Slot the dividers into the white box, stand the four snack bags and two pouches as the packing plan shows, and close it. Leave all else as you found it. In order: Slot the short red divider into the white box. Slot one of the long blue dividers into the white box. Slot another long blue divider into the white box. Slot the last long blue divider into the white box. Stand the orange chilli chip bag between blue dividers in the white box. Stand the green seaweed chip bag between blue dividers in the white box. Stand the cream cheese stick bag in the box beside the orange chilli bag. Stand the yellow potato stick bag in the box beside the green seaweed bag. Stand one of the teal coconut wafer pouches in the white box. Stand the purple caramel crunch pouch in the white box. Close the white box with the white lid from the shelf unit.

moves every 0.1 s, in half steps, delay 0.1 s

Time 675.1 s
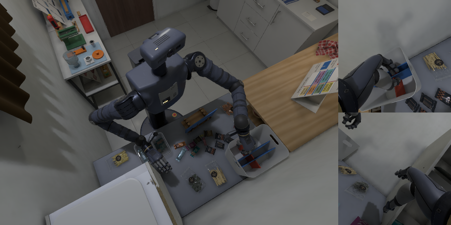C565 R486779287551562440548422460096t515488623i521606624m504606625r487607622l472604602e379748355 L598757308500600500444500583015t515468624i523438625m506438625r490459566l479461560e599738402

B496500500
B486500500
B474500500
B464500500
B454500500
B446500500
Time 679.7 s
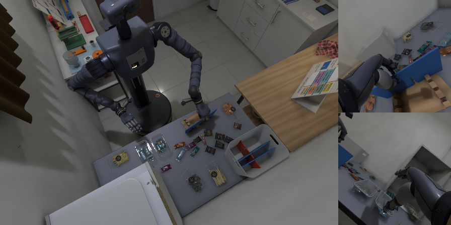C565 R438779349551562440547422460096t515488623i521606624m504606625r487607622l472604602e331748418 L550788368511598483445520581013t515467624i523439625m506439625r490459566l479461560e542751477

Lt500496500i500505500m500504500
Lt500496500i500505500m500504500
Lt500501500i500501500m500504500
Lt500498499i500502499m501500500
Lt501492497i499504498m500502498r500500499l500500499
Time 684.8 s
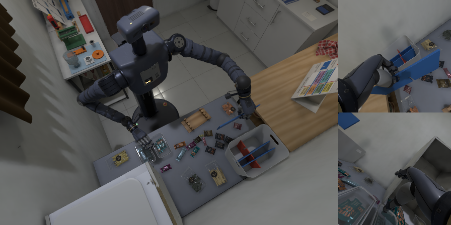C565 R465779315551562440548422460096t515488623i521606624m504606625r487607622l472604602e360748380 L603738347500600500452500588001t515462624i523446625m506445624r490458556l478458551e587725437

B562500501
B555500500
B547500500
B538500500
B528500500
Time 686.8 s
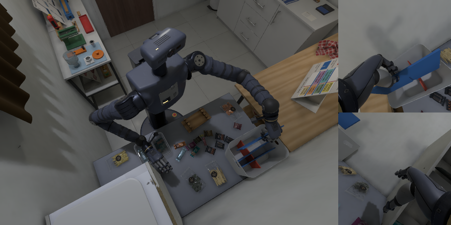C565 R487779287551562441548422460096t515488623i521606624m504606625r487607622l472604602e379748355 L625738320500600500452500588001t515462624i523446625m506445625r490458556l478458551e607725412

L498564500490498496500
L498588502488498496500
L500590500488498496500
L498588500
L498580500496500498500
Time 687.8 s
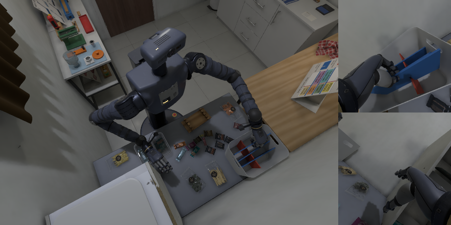C565 R487779287551562441548422460096t515488623i521606624m504606625r487607622l472604602e379748355 L625774319503599491451510587001t515462624i523446625m506445625r490458556l478458551e599741423

L500522500
L500528502
L500534500
L500540500
L500542500m500504499
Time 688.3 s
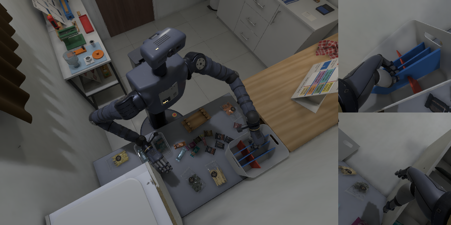C565 R487779287551562441548422460096t515488623i521606624m504606625r487607622l472604602e379748355 L625783319504599490451510587001t515462624i523446625m506445625r490458556l478458551e597744424

L498536500
L498526500
L500516502
L500508500t502488496i499506498m500504498
Lt501496499i500502500m500501500
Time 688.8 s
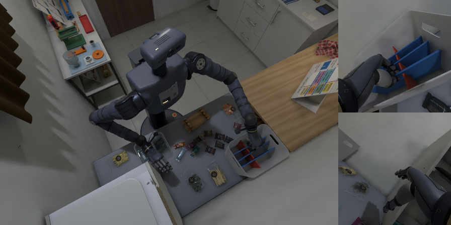C565 R487779287551562441548422460096t515488623i521606624m504606625r487607622l472604602e379748355 L625789319504599490451510587001t515462624i524446625m506444625r490458556l478458551e595746424

Lt500501500i500499500m500499500
Lt500502500i500498500m500498500
Lt500503500i500497500m500496500
Lt500504500i500496500m500495500
Lt500505500i500494500r500500503l500502504
Lr500501504l500501503
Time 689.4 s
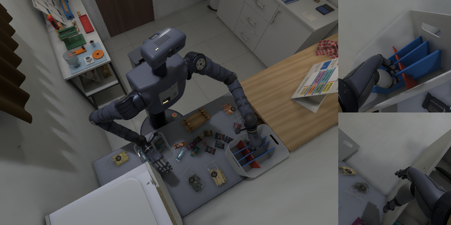C565 R487779287551562441548422460096t515488623i521606624m504606625r487607622l472604602e379748355 L625789319504599491451510587009t515465624i524442626m506440625r490458556l478458551e595746424

Lm500499500r500502507l501502506
Lr500501504l500501503
Lr500500504l500500503
Lr500500502l500500502
Lr500500502
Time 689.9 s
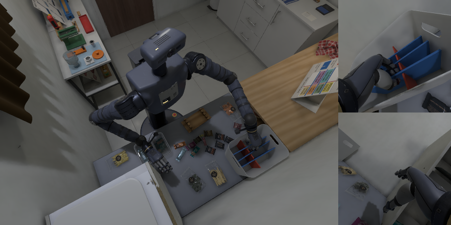C565 R487779287551562441548422460096t515488623i521606624m504606625r487607622l472604602e379748355 L625789319504599490451510587016t515469624i524437626m506438625r490459563l478460557e595746424

Lr500500502
Lr500500502l500500501
Lr500501501
R500492500e500492500 L500492500e504488502
R500480500e500480500 L500480500e504476502
R500466500e500466500 L502464500l501501501e502464500
R500454500e500458502 L500456502e500458500
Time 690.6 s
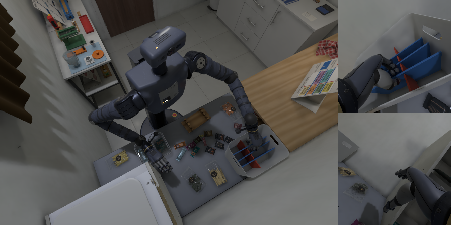C565 R487775287551562441548422460096t515488623i521606624m504606625r487607622l472604602e379744355 L625785319504599490451510587016t515469624i524437626m506438625r490460566l478461559e596741424

R500446500e500454506 L500446502e502454500
R500450502e500456504 L500450500e502456500
R500458502e500458502 L500456500e500458500
R500458500e500458500 L500458500e500458500
R500458500e500458500 L500458500e500458500
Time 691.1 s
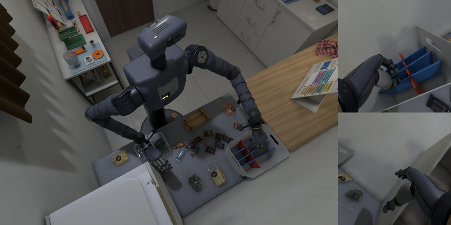C565 R487763287551562441548422460096t515488623i521606624m504606625r487607622l472604602e379734356 L625773319504599490451510587016t515469624i524437626m506438625r490460566l479461560e596732424

R500458500e500458498 L500460500e500458500
R500460500e500458500 L500460500e500458500
R500458500e500458500 L500458500e500458500
R500458500e500458500 L500458500e500458500
R500460500e500458498 L500460500e500460500
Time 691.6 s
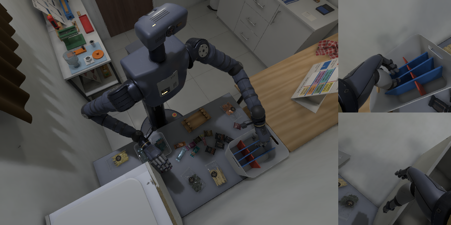C565 R487752287551562441548422460096t515488623i521606624m504606625r487607622l472604602e379723356 L625762319504599490451510587016t515469624i524437626m506438625r490460566l479461560e596720424

R500470500e500460494 L500470500e498462500
R500484500e500474494 L500484500e496476500
Le498492500
hold
hold
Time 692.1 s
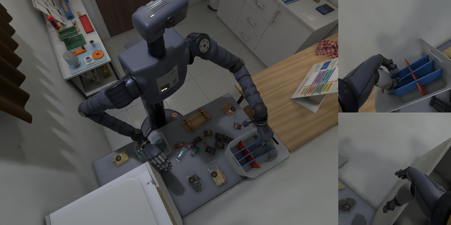C565 R487747287551562441548422460096t515488623i521606624m504606625r487607622l472604602e379715355 L625757319504599491451510587016t515469624i524437626m506438625r490460566l479461560e595713424

L500498500
hold
Lt500502501i500497501m500501499
Lt500511502i499486503m499509492
Lt500527502i497471502m499518474
Lt501536499i494465498m500518458
Lt500532496i494472495m501508462
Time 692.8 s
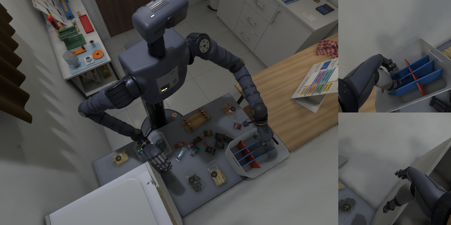C565 R487747287551562441548422460096t515488623i521606624m504606625r487607622l472604602e379715355 L625757319504599490451510587029t515480627i523423629m505448615r490460566l479461560e595713424

Li494484496m501501479
Lt500509498m501500493
Lm500499496
hold
hold
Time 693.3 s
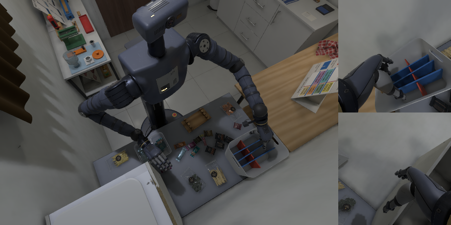C565 R487747287551562441548422460096t515488623i521606624m504606625r487607622l472604602e379715355 L625757319504599490451510587071t515512623i515396624m506457577r490460566l479461560e595713424

Lm500500499
L500500504t500497501i500502500
L498502516500510498500
L497504532500520496500t500497501
L495506546500528494500i500497499
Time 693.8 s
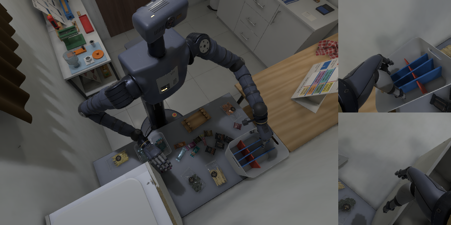C565 R487747287551562441548422460096t515488623i521606624m504606625r487607622l472604602e379715355 L625757322505599490457511590066t515510624i515402626m506456574r490460566l479461560e596711428

L493510556502534494500
L493510558502536494500
L495510558502536496500
L495506556502536496500
L495506556502536494500
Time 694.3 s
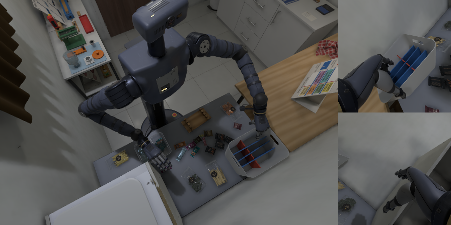C565 R487747287551562441548422460096t515488623i521606624m504606625r487607622l472604602e379715355 L623759338507599490489511599066t515509624i515400626m506456574r490460566l479461560e599700442

L495506556500536494500
L495504558500536494500
L495502558502536494500
L493500556502536494500
L493502556502536494500
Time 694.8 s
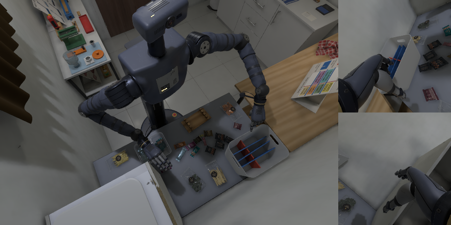C565 R487747287551562441548422460096t515488623i521606624m504606625r487607622l472604602e379715355 L622760351510599488519510598066t515509624i515400626m506456574r490460566l479461560e599693451

L495504556502536494500
L495512556502538496500
L495520556502538496500t500501500i500496499
L495530556502536494500
L495538556502536492500t500501500
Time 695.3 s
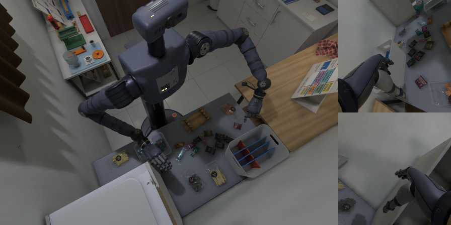C565 R487747287551562441548422460096t515488623i521606624m504606625r487607622l472604602e379715355 L620764368511598486554506584068t515510624i515398625m506456574r490460566l479461560e598688458

L495548558502536494500
L493554558502536494500t500501500i500499500
L495558556502536494500
L495558552502534494500t500501500i500499500
L497544540502526496500
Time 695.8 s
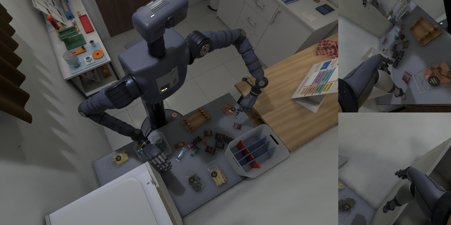C565 R487747287551562441548422460096t515488623i521606624m504606625r487607622l472604602e379715355 L619779383511598483578502562069t515511623i515397625m506456574r490460566l479461560e595692458

L496526524500516496500
L498510510
L500504504502502500500
L500500500
hold
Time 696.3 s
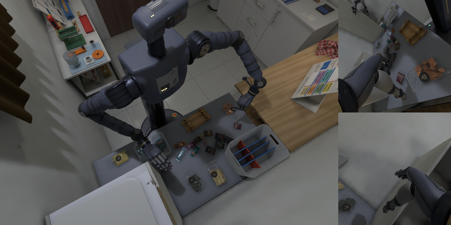C565 R487747287551562441548422460096t515488623i521606624m504606625r487607622l472604602e379715355 L619782386511598483583500556070t515511623i515396624m506456574r490460566l479461560e595694458

hold
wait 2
L500524502e500510492
L500550502
L498570502500498500500
L498578504
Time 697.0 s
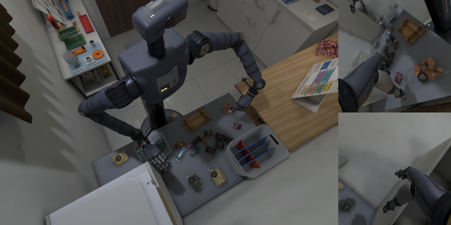C565 R487747287551562441548422460096t515488623i521606624m504606625r487607622l472604602e379715355 L618789387511598483583500556070t515511623i515396624m506456574r490460566l479461560e593700455

L498578506
L498570504500498498500
L498558502
L500548502
L500536502
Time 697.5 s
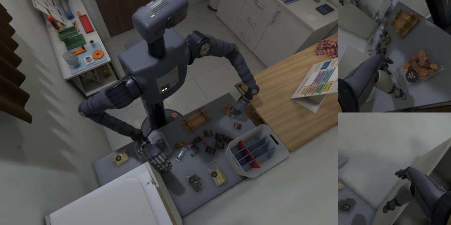C565 R487747287551562441548422460096t515488623i521606624m504606625r487607622l472604602e379715355 L618806388512598483582500557070t515511623i515396624m506456574r490460566l479461560e590710448

L500528500
L500518500500500500500
L500510500
hold
hold
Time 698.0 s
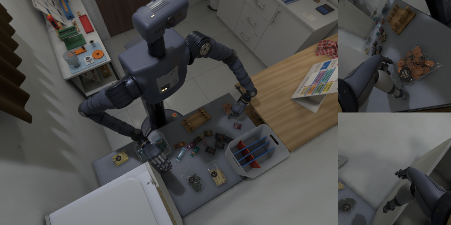C565 R487747287551562441548422460096t515488623i521606624m504606625r487607622l472604602e379715355 L618813388512598483582500557070t515511623i515396624m506456574r490460566l479461560e588715444

Lt500493501i500508501
Lt500485501i500515501
Lt500486501i500515501
Lt500489500i500512500
Lt500489500i500511500
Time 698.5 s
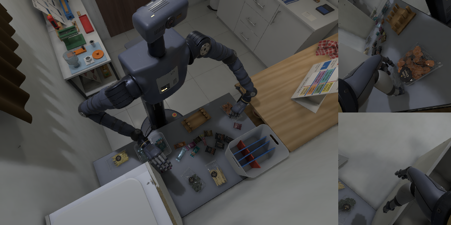C565 R487747287551562441548422460096t515488623i521606624m504606625r487607622l472604602e379715355 L618813388512598483582500557049t515498625i515410625m506456574r490460566l479461560e588715444

Lt500494500i500505500
Lt500495500i500505500
Lt500496500
hold
Lt500496500
Lt500499500i500503500
Lt500493500i500509500m500500498r500499498l500499498
Lt501487499i501514499m500500497r500500497l501500497
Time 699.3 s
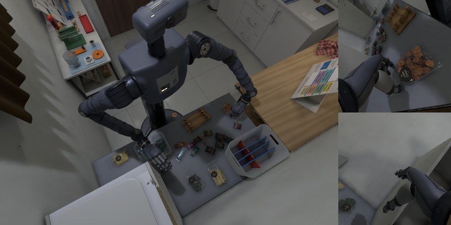C565 R487747287551562441548422460096t515488623i521606624m504606625r487607622l472604602e379715355 L618813388512598483582500557037t515489625i515418625m506456574r490460566l479461560e588715444

Lt501485498i501515498m500500497l501500497
Lt501485498i502514498m500500497r500500497l501500497
Lt500487498i501513498m500500497r500500497
Lt500489498i501511498m500500497l500500498
Lt500490498i500510498m500500497r500500497l500500498
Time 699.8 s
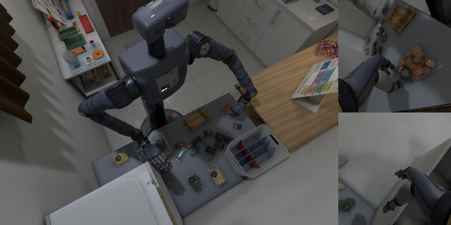C565 R487747287551562441548422460096t515488623i521606624m504606625r487607622l472604602e379715355 L618813388512598483582500557014t516475623i516435624m506456569r491460562l479461555e588715444

Lt501491499i501509498m500500497l500500498
Lt501492499i501508498m500500497r500500497l500499498
Lt501492498i501508498m500500497r499499498l500499498
Lt500493498m500499498
Lt500493498i500507498l500499499
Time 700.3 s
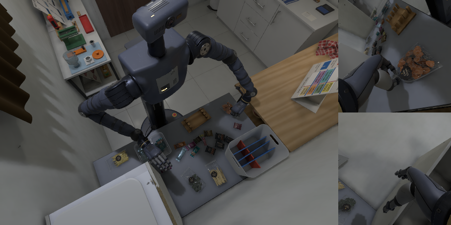C565 R487747287551562441548422460096t515488623i521606624m504606625r487607622l472604602e379715355 L618813388512598483582500557000t516465622i517444623m506456564r490460558l479460552e588715444

L500500500m500499499r500499499
L500496500t501494499l500499499
L498488502t501494499i501507499r500499499
L498480504i501507498r500499499
L496466508t500493498i501508498r500498499
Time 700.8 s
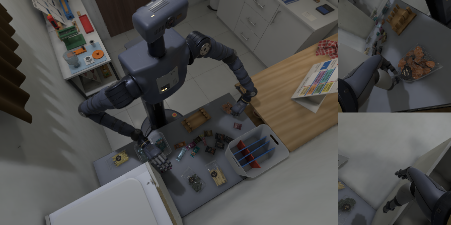C565 R487747287551562441548422460096t515488623i521606624m504606625r487607622l472604602e379715355 L618812388512598483582500557000t516463622i516445623m506455563r490459557l478459551e588714445

L492454510t500492498i501508497e513458540
L490438514
L486426518t501492498i502508497
L482418518500502500500t501492497i501509497
L482412516t501491497
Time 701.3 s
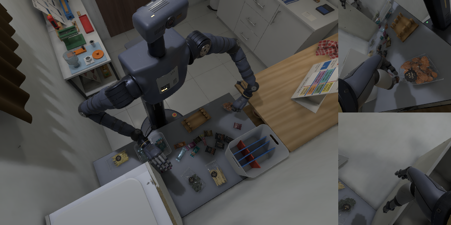C565 R487747287551562441548422460096t515488623i521606624m504606625r487607622l472604602e379715355 L615796392512598483582500557000t515462623i517446623m506455563r490457556l478458551e592698459

L482406510498502502500i501509497
L484404502498504502500
L488406488t502490497i502509497
L490408476
L491408464500502502500
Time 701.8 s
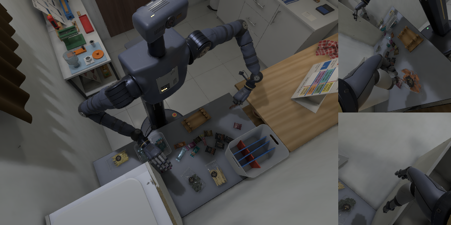C565 R487747287551562441548422460096t515488623i521606624m504606625r487607622l472604602e379715355 L611773393512598482583500556000t514463623i517447624m506455563r490457556l478458551e596679465

L495408454500504502500t502489497i501509497
L499412444500504500500
L499416438i501510496
L499420434500502500500t503488496i501511496
L499424430e507554474
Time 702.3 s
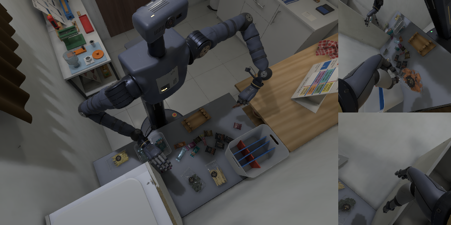C565 R487747287551562441548422460096t515488623i521606624m504606625r487607622l472604602e379715355 L610747378511598482584500553000t513463624i517447624m506455563r490457556l478458551e598673463

L498434424500502500500e513566456
L498442418t503487496e517572438
L500454412500502500500e518570422
L500462408500504500500t503486496e520560408
L498472402
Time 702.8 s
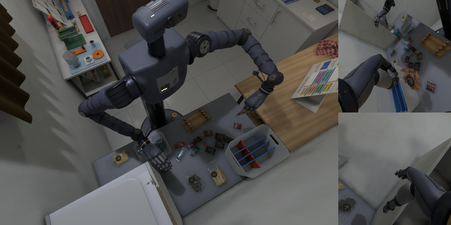C565 R487747287551562441548422460096t515488623i521606624m504606625r487607622l472604602e379715355 L610732356511598482586500552000t513464624i517447625m506455563r490457556l478458551e603691445

L498478398500502500500i502512495
L498484396500502500500
L498488394
L498490396498502500500
L498492402
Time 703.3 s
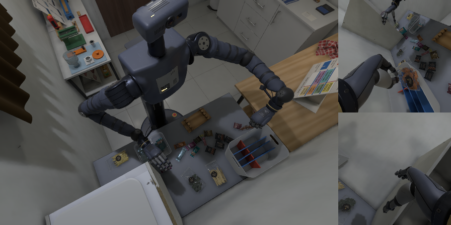C565 R487747287551562441548422460096t515488623i521606624m504606625r487607622l472604602e379715355 L610727332510598482587500550000t513463624i517447625m506455563r490457556l478458551e605698421

L496494412500502498500
L498494422500502498500
L499496440
L499498458
L499498472
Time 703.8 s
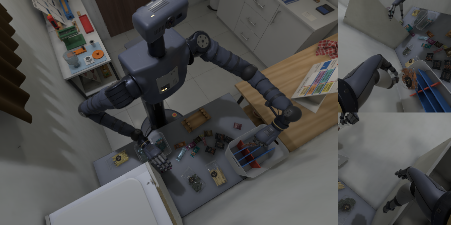C565 R487747287551562441548422460096t515488623i521606624m504606625r487607622l472604602e379715355 L609726309510598482588500548000t513464624i517447625m506455563r490457556l478458551e603697398

L500496484
L500498494
hold
L500500500
hold
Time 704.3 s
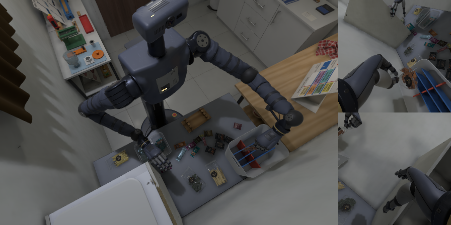C565 R487747287551562441548422460096t515488623i521606624m504606625r487607622l472604602e379715355 L609725305510598482588500548000t513464624i517447625m506455563r490457556l478458551e602696393

L500500500
hold
hold
Lt504486495
hold
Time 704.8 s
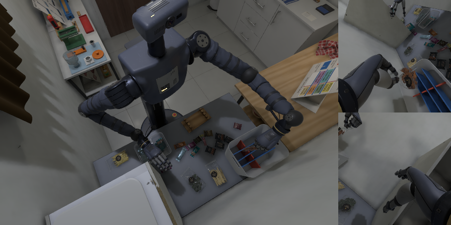C565 R487747287551562441548422460096t515488623i521606624m504606625r487607622l472604602e379715355 L609725305510598482587500548000t513464624i517447625m506455563r490457556l478458551e602696393

hold
hold
hold
hold
hold
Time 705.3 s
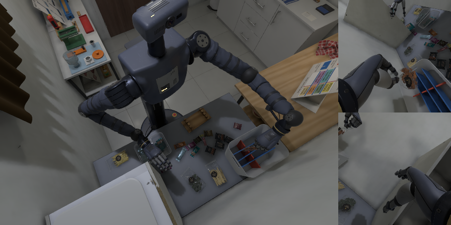C565 R487747287551562441548422460096t515488623i521606624m504606625r487607622l472604602e379715355 L609725305510598482588500548000t513464624i517448625m506455563r490457556l478458551e602696393

hold
hold
hold
hold
hold
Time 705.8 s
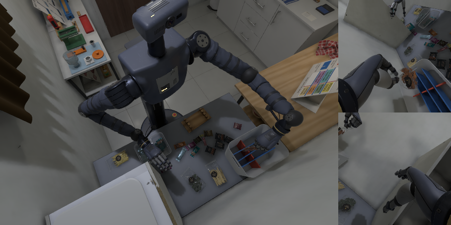C565 R487747287551562441548422460096t515488623i521606624m504606625r487607622l472604602e379715355 L609725305510598482588500548000t513464624i517448624m506455563r490457556l478458551e602696393

hold
hold
hold
hold
hold
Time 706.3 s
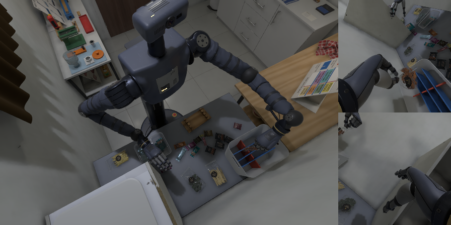C565 R487747287551562441548422460096t515488623i521606624m504606625r487607622l472604602e379715355 L609725305510598482588500548000t512464624i517448624m506455563r490457556l478458551e602696393

hold
hold
hold
hold
hold
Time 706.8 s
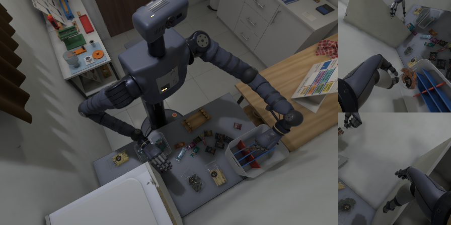C565 R487747287551562441548422460096t515488623i521606624m504606625r487607622l472604602e379715355 L609725305510598482588500548000t512464624i517448624m506455563r490457556l478458551e602696393

hold
hold
hold
hold
hold
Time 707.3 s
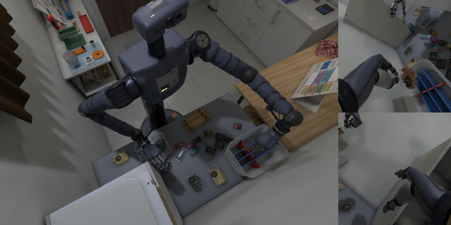C565 R487747287551562441548422460096t515488623i521606624m504606625r487607622l472604602e379715355 L609725305510598482588500548000t512464624i517448624m506455563r490457556l478458551e602696393

hold
hold
hold
L500510500500496500500
L498524498500490500500
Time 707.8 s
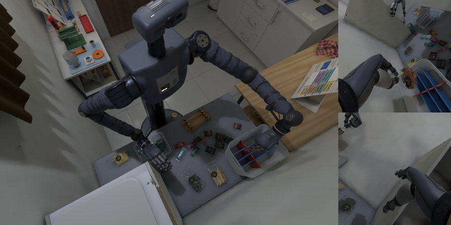C565 R487747287551562441548422460096t515488623i521606624m504606625r487607622l472604602e379715355 L609726305510598482587500549000t512464624i517448624m506455563r490457556l478458551e602696394

L498540498500484500500
L498552496500478500500
L498566496500472498500
L496574496500470498500
L496572496500474500500e488528520
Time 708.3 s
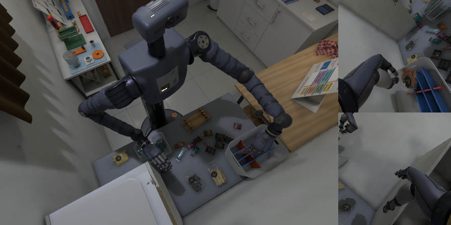C565 R487747287551562441548422460096t515488623i521606624m504606625r487607622l472604602e379715355 L609739304514598485576499565000t512464624i517448624m506455563r490457556l478458551e600702397

L496564496500480500500
L498556498500484498500
L498550498500490498500
L500540500
L500532500
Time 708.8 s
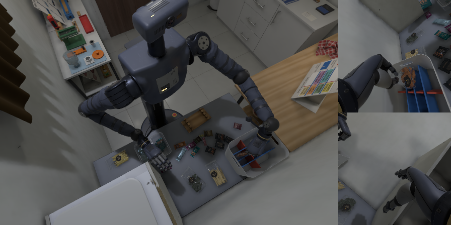C565 R487747287551562441548422460096t515488623i521606624m504606625r487607622l472604602e379715355 L609756303517598487566499575000t511464624i517449624m506455563r490457556l478458551e596709400

L498530500
L498530500
L500530500
L500532500
L500536502
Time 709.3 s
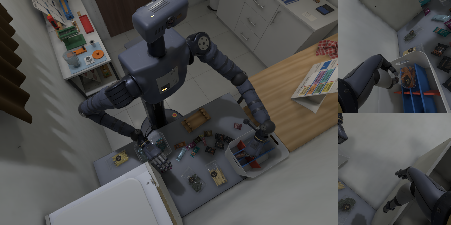C565 R487747287551562441548422460096t515488623i521606624m504606625r487607622l472604602e379715355 L608764303517598487566499575000t511464624i517449624m506455563r490457556l478458551e595711400

L500538502
L500540502
L500540500
L500542502
L500542502
